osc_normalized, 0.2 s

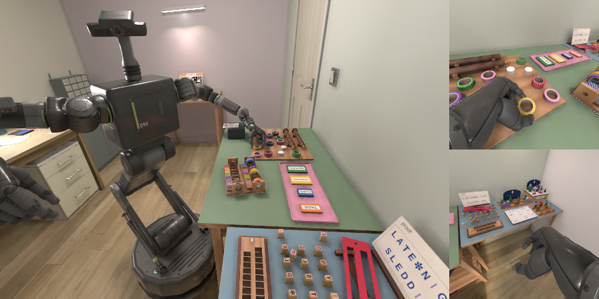R 378 -413 285, 12 45 -88, 97 -26 0, 21, tips 15 21 125, 15 71 125, 6 43 75, -10 40 66, -21 39 60. L 306 466 24, 27 -60 -75, -91 -41 0, 23, tips 15 -19 124, 15 -72 125, 7 -43 71, -10 -40 63, -21 -40 56. Base. Camera 847 -412 547, -59 66 -46, 76 64 -6

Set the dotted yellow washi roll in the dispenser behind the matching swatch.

[0.000, 0.000, 0.000, 0.000, 0.000, 0.000, 0.57, 0.000, 0.000, 0.000, 0.000, 0.000, 0.000, 0.000, 0.000, 0.000, 0.000, 0.000, 0.000, 0.000, 0.000, 0.000, 0.000, 0.001, 0.008, 0.000, 0.000, 0.000, 0.83, 0.001, -0.010, -0.004, 0.000, 0.006, -0.003, 0.001, 0.000, -0.006, 0.000, 0.000, -0.007, 0.000, 0.004, -0.009, 0.000, 0.000, 0.000]
